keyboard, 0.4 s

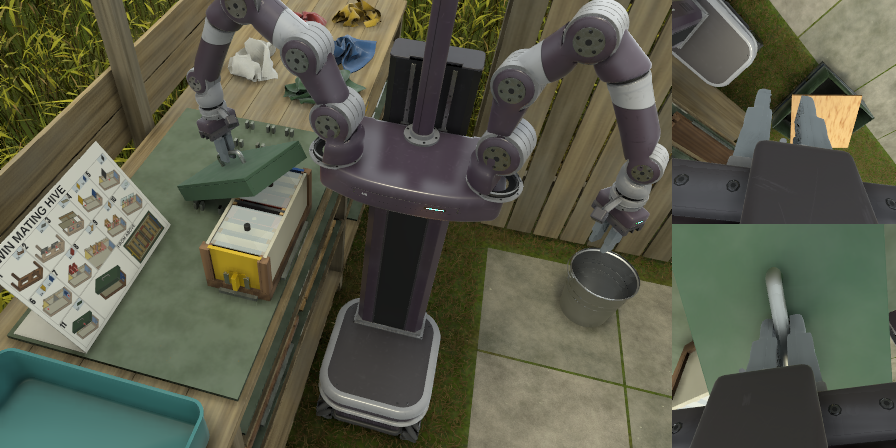R -264 960 1146, 17 98 -14, 64 0 77, 12. L 609 880 790, 1 100 0, 40 0 -92, 24. Base. Camera 1151, 2 73 68, 100 -3 0

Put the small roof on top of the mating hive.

R> r44 i3 j4 x12
